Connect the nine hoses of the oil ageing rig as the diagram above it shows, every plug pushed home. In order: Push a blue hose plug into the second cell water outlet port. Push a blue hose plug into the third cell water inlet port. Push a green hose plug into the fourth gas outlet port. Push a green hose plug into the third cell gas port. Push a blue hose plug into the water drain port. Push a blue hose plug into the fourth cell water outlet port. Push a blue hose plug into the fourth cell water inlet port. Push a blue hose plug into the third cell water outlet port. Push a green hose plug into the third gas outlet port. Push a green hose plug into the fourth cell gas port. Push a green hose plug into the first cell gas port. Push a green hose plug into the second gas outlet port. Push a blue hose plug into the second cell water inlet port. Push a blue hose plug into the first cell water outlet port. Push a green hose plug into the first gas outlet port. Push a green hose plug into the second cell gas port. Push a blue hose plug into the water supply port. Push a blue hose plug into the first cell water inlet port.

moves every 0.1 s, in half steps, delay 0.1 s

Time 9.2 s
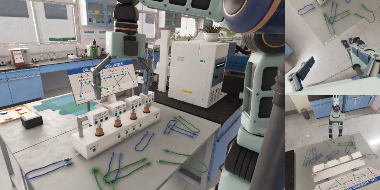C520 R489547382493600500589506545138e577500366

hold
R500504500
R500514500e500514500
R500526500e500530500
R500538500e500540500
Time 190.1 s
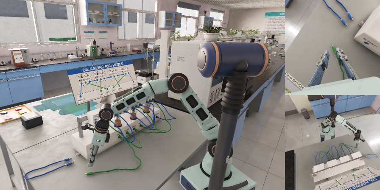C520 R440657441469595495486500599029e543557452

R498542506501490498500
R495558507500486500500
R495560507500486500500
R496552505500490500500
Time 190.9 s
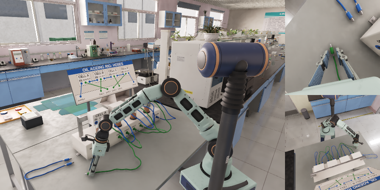C520 R439675442470595492475500597029e535564456

R499504502500500500490
R499504502500500500471
R500504500
hold
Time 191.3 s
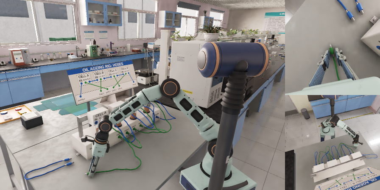C520 R439675443470595492475500597018e535565456

hold
hold
hold
hold
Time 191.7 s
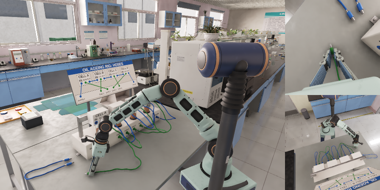C520 R439676442470595492475500597012e535565456

R503484499499500497500
R509464499497502497500
R528454499494504494500
R551458494491506490500
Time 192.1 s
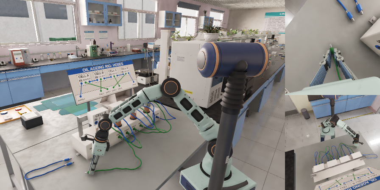C520 R440671442472595491476502597012e538562457

R572460495488512485500
R591460496486518478500
R600462499484522473500
R601464503483526471500
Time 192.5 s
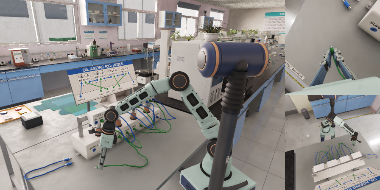C520 R455663441480597486485511598012e547555457

R601464508485528469500
R600464512487528470500
R600462516491526471500
R598460524493526472500
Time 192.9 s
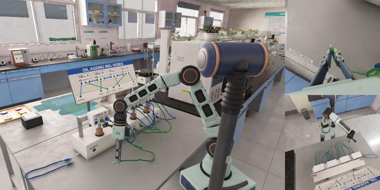C520 R476655443496597478508522597012e558548457

R596460529498526474500
R591460536502526477500
R586456545504526482500
R578454557509526486500
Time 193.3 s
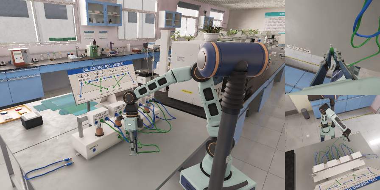C520 R499645450509597475533520592012e574541450

R562456566512524489500
R544458575515524493500
R523460584518524498500
R506462587520522503500
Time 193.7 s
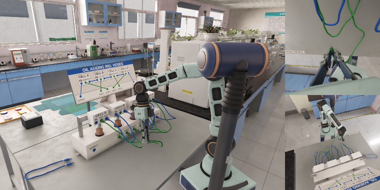C520 R511637462510598481549511587012e581539446

R483466590523522508500
R464470591524524510500
R447476590524520515500
R439480584523512519500
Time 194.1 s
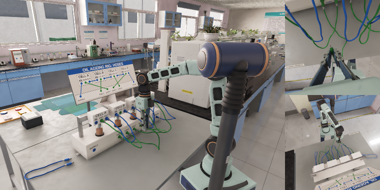C520 R508629482503600496563502578012e582539446

R432484580522506522500
R427488576521502524500
R425490569520500522500
R428492562517500519500
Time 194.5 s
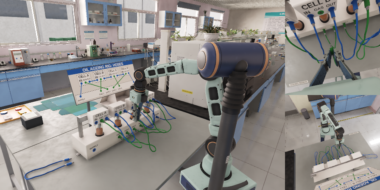C520 R494625500488599511568500574012e578540451

R439498548512500515500
R451500538509498512500
R464500525
R475502517503500503500
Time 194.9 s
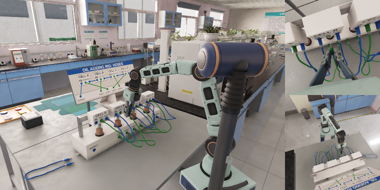C520 R480625511478595520568500574012e572543456

R488502509
R497500503
hold
hold
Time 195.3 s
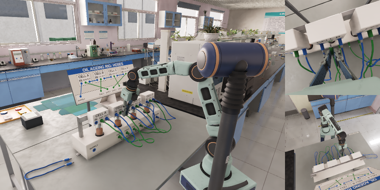C520 R477625513477595522568500574012e570544458

R498502506
R496504511
R491504514
R487502512
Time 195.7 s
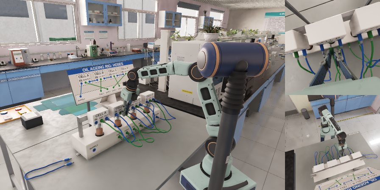C520 R477625514477595522568500574012e569544459

R485500514
R483498517501500503500
R477500524504500506500
R473498529506502506500
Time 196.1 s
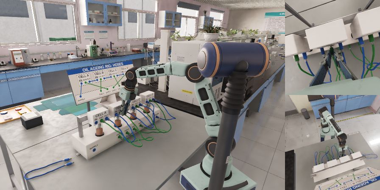C520 R474625517477595521568500574012e567546461

R472498531506502506500
R472498532507500509500
R475498529
hold
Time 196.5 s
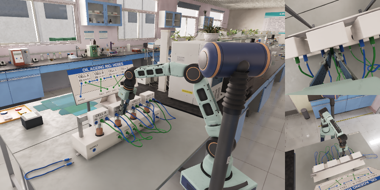C520 R473625518477595521568500574012e565548463

hold
R479498524
R492498512504502506500
R502500501501502503500
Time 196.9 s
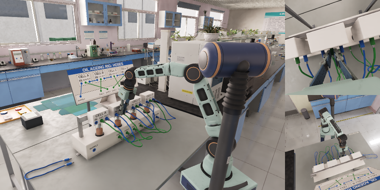C520 R472625518477595521567500574012e565548463

R505500498
hold
hold
R503500499500500500512
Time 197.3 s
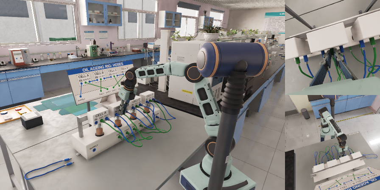C520 R472625518475594522568501574012e566546462

R500500500
hold
hold
hold
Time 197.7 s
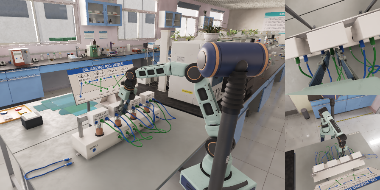C520 R472625518475594522568501574024e566546462

R503480499509500505500
R505460498518502510500
R514450496522510516500
R520454498523520519500
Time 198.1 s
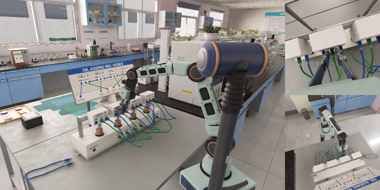C520 R473621518472592528568499573024e570544458

R520462484517532517500
R516470465507544515505
R509482450494552506500
R505492444480554497500
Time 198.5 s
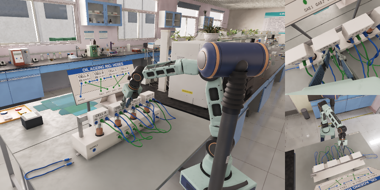C520 R477613514469583546583501556024e578540447

R496504446474546491500
R495516454474532489500
R497520467481518489500
R499518478488506492500
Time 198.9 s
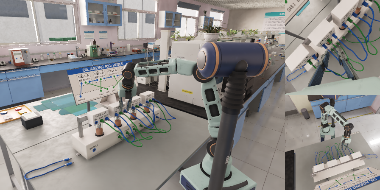C520 R477613503487591539597503525029e569542449

hold
hold
hold
B500501500
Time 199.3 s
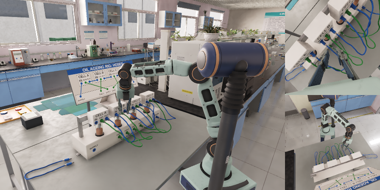C520 R477615500492593535597500522029e566543450

B499503500
B498507500
B497512500
B496516500
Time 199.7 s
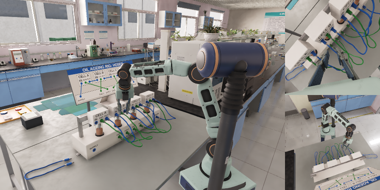C520 R475615498492594534597500522029e564543448

B495519500
B494522500
B493525499
B493528499
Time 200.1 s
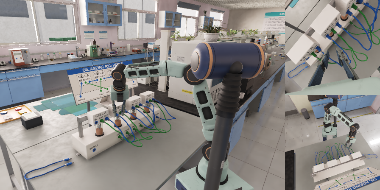C520 R469615493492594534597500522029e559543444

B492531500
B491533500
B491535500
B491536500
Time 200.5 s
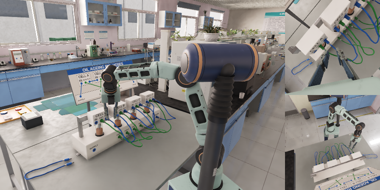C520 R458615483492593535597500522029e549543435

B490537500
B490538499
B490538499
B490538500
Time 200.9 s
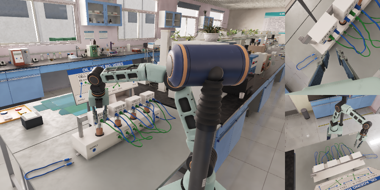C520 R446615472492593535598500522029e537543423

B490538500
B491537499
B491535499
B491533500
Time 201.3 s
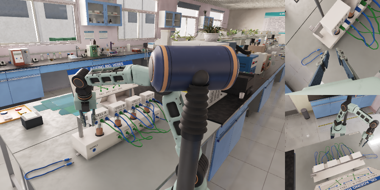C520 R433615461492593535598500522029e524543412

B492531500
B493529500
B493526500
B494523500
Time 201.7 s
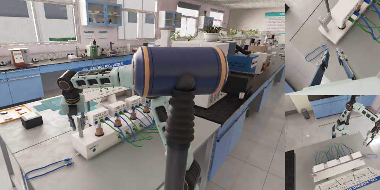C520 R423615452492593535598500522029e513543403

B495520500
B496517500
B497513499
B498508499
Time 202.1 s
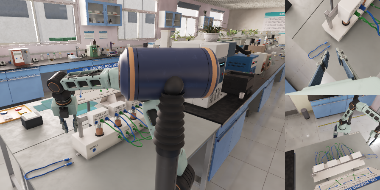C520 R416615446492593535598500522029e506543396

B498504500
hold
hold
hold
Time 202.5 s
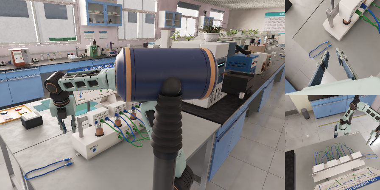C520 R415615445492593535598500522029e505543395

hold
hold
R492522504500502500500
R487544508500508500500
R482560509500522500500
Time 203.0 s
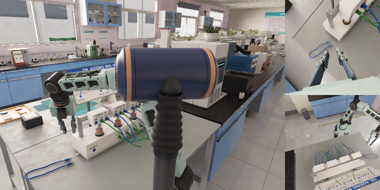C520 R415616446492593535598500521029e504544395

R480560508502538501500
R479564512504552499500
R478568515504562499500
R476570515503564499500
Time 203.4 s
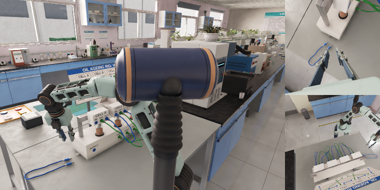C520 R411630448502593537600500495029e492550398

R475572517503566499500
R474572519503566499500
R474570519504566499500
R477566517504560499500
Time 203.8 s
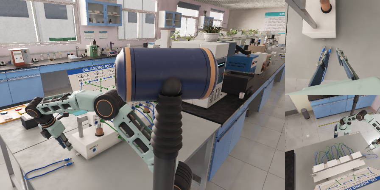C520 R405645452521592533585499447029e473566402

R479560518503554499500
R483556519500540500500
R486552516500524500500
R494538511502510501500
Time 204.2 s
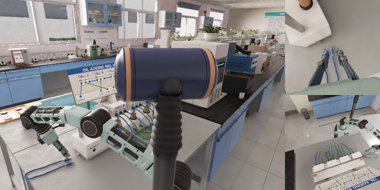C520 R401659455534591523558499418029e459587408

R497526508
R499512504
hold
R500500500
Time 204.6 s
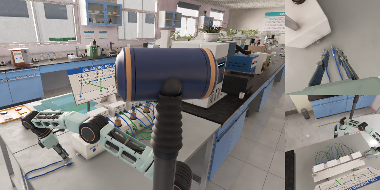C520 R400665457535591522554500416029e457593409

hold
R500502500
R497518497
R495534496
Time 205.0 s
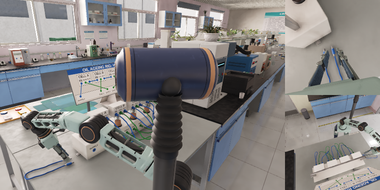C520 R400665457534591522554500416029e457592409

R498540499
R504536501
R504526501
R502518501
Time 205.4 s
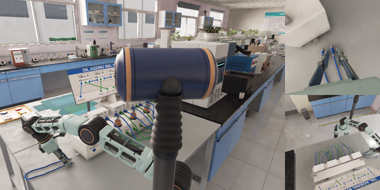C520 R400673457535591522554500416029e456595409

hold
R500504500
hold
R500504500500500500490
R500504500500500500490
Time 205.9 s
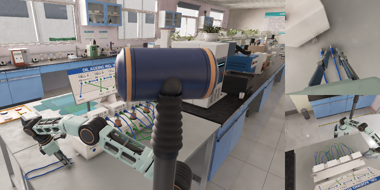C520 R400675457534591522554500416029e456595409

R500504500500500500490
R499504502500500500478
hold
hold
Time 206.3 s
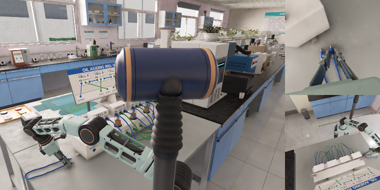C520 R400675457534591522554500416014e456595409

hold
hold
hold
hold
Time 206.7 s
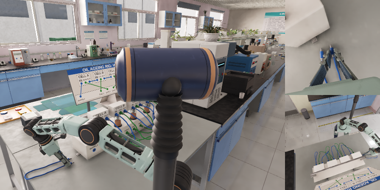C520 R400675457534591522554500416012e456595409

R498482499500498500500
R499462497500494500500
R509454493499484502500
R524462487500474500500
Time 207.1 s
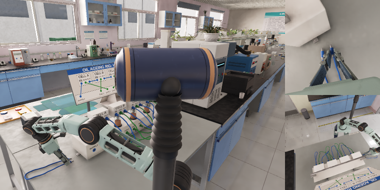C520 R400671456534591523556500417012e457593409

R540472482500458500500
R550484479500444500500e571388478
R558490480500438500500
R561494483498436499500
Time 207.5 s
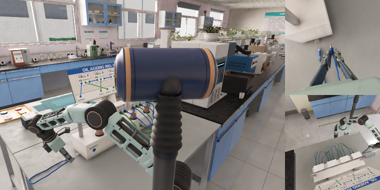C520 R407665453525591532578501438012e468571404

R563498488498434499500
R564500493499434497500
R566500500499434497500
R563500507498434499500
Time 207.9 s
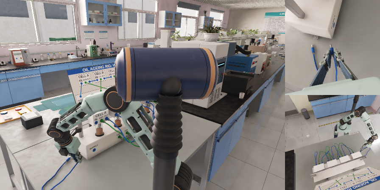C520 R422664451504591541599501489012e491550399

R561500513500434500500
R559500520500434500500
R554502527499434497500
R551502535499436497500
